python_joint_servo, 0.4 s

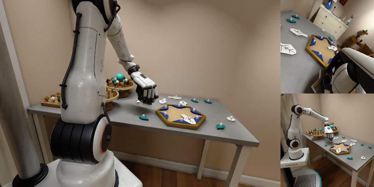R joints -38 15 105 -65 98 96, 509 177 58, 0 -4 -100, 24 -97 4, 0, tips 24 50 154, 26 81 156, 9 62 97, -14 58 87, -31 57 79. Torso joints 360. Base. Camera -46 -300 361, 68 66 -32, 70 -71 3
arm.servo_j([-0.665, 0.255, 1.831, -1.137, 1.706, 1.682])
arm.gripper.move(0.000)
arm.move_thumb(0.024, 0.050, 0.154)
arm.move_index(0.026, 0.081, 0.156)
arm.move_middle(0.009, 0.062, 0.097)
arm.move_ring(-0.014, 0.058, 0.087)
arm.move_little(-0.031, 0.057, 0.079)
torso.move(0.360)
base.move(0.000, 0.000, 0.000)

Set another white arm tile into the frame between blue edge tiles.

arm.servo_j([-0.456, 0.126, 1.971, -1.144, 1.354, 1.505])
arm.move_thumb(0.024, 0.052, 0.154)
arm.move_index(0.026, 0.080, 0.156)
arm.move_little(-0.030, 0.056, 0.079)
